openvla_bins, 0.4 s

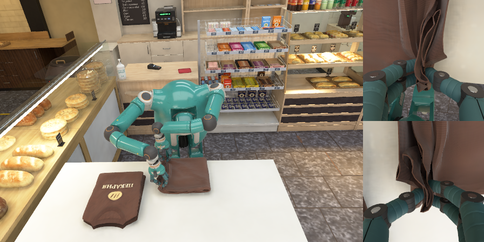R -114 352 1349, 18 82 55, 98 -12 -13, 2, tips 0 -7 142, 12 12 146, -12 11 145. L -102 240 1526, 16 85 49, -99 12 12, 4, tips 0 9 142, 12 -12 145, -12 -13 145. Base. Camera 1910, -5 -84 -54

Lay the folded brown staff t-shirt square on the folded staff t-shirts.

134 108 115 129 120 141 0 128 128 128 128 128 128 128 128 128 134 107 114 128 120 140 0 128 128 128 128 128 128 128 129 128 128 128 128
